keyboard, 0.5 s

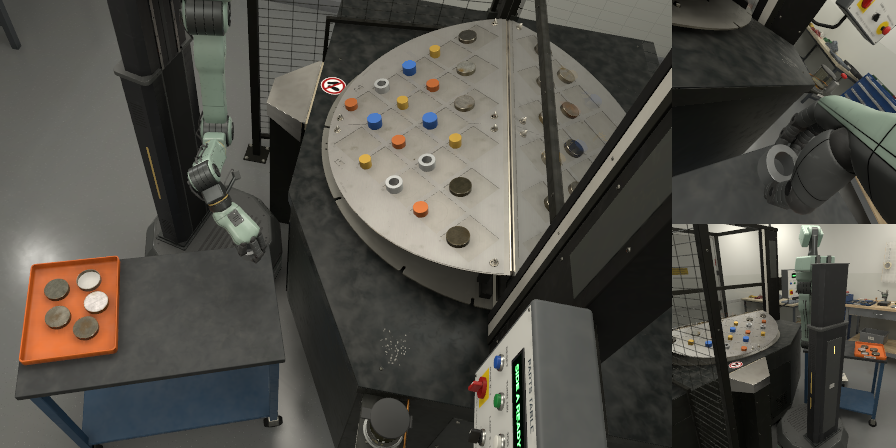R -125 1430 911, 7 99 -9, 74 -11 -66, 45, tips 19 23 149, 31 87 150, 8 87 149, -13 52 68. Base. Camera 2292, 8 81 58, 100 -9 0

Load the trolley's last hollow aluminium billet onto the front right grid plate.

> d107 r24 w52 k2 q16 l1 x15
